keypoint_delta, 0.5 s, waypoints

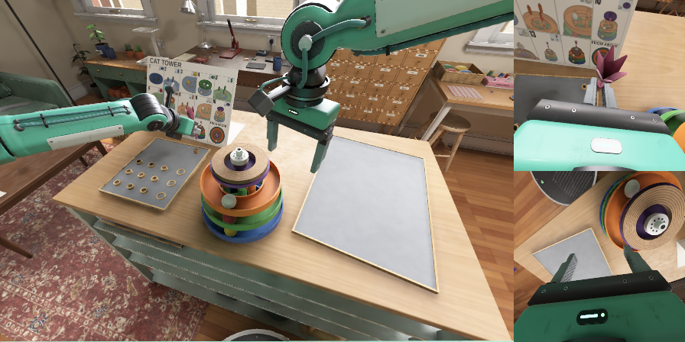R 73 277 318, 0 100 1, -78 -1 63, 90. L -214 421 608, 28 71 65, 91 2 -41, 11. Base. Camera 556, 0 71 70, 100 0 0

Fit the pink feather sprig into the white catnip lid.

R599495444500500499500501499 L551420428515500487527500490 B500500500
